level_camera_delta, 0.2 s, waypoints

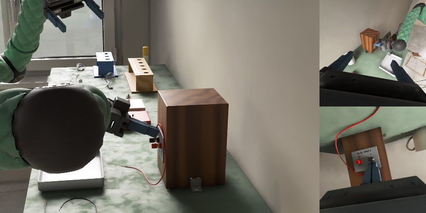R -15 425 1116, 90 41 13, -14 0 99, 1. L -211 202 1374, 61 46 -64, -78 21 -59, 110. Base. Camera 537, 0 31 95, 100 0 0

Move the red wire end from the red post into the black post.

R500501500500500500521 L500500500500500500500 B500500500
